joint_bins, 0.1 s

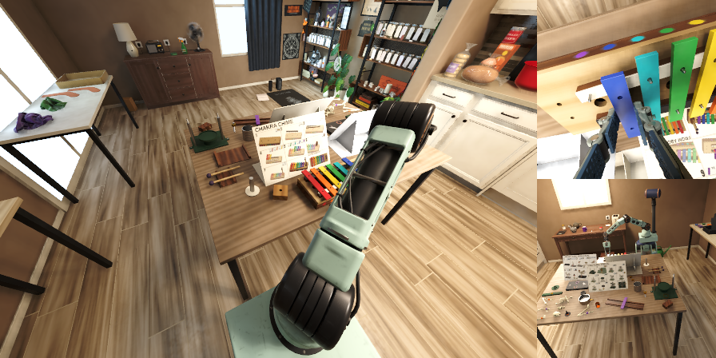R joints 59 54 -13 70 49 55 -96, 416 -569 909, 50 1 -87, -2 100 0, 27. Torso joints 355. Base. Camera -6 101 1493, 64 -29 -71, -42 -91 0

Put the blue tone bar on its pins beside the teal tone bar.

128 129 129 128 128 127 127 0 128 128 128 128
